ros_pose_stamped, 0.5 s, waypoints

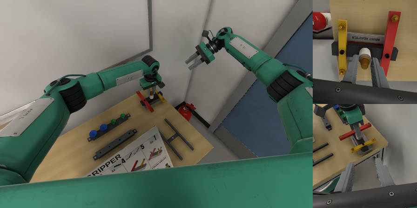R 727 -251 229, -11 76 -64, 99 15 1, 40. L 668 -33 88, 0 0 -100, -38 92 0, 24. Base. Camera 129 -9 742, 57 -6 -82, -10 -99 0
right_pose: {position: {x: 0.7273, y: -0.2514, z: 0.2292}, orientation: {x: -0.590, y: -0.687, z: -0.279, w: 0.319}}
right_gripper: {position: 0.0398}
left_pose: {position: {x: 0.6676, y: -0.0332, z: 0.0877}, orientation: {x: -0.195, y: 0.981, z: -0.001, w: 0.001}}
left_gripper: {position: 0.0239}
base: {forward: 0.0000, left: 0.0000, turn_left: 0.000}

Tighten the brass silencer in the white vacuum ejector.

right_pose: {position: {x: 0.7273, y: -0.2515, z: 0.2290}, orientation: {x: -0.590, y: -0.687, z: -0.279, w: 0.319}}
left_pose: {position: {x: 0.6680, y: -0.0334, z: 0.0877}, orientation: {x: -0.700, y: 0.714, z: -0.002, w: 0.000}}
